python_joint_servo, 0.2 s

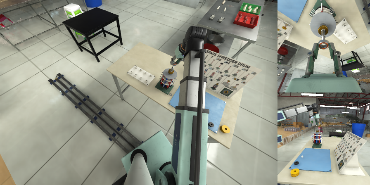R joints -49 110 102 102 5 -96 -15, 482 527 311, 10 25 -96, -91 41 1, 34. Torso joints 668. Base. Camera -10 226 783, 26 42 -87, 85 -53 0
arm.servo_j([-0.857, 1.924, 0.102, 0.102, 0.083, -1.667, -0.268])
arm.gripper.move(0.034)
torso.move(0.668)
base.move(0.000, 0.000, 0.000)

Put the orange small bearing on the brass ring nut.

arm.servo_j([-0.857, 1.912, 0.102, 0.102, 0.082, -1.664, -0.268])
arm.gripper.move(0.000)
